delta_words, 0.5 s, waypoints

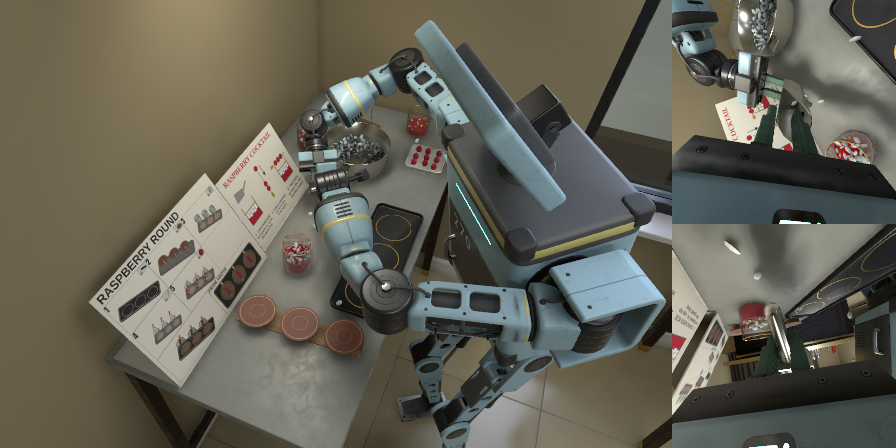R -31 991 1030, 11 54 -83, 99 0 13, 15. L -19 896 958, -9 68 72, 10 73 -68, 22. Base. Camera 1970, 1 74 68, 100 -1 0

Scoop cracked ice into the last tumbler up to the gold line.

R right 0 tipaway 0 close 15 L right 1 up 9 near 9 tipaway 0 open 3 B500500500
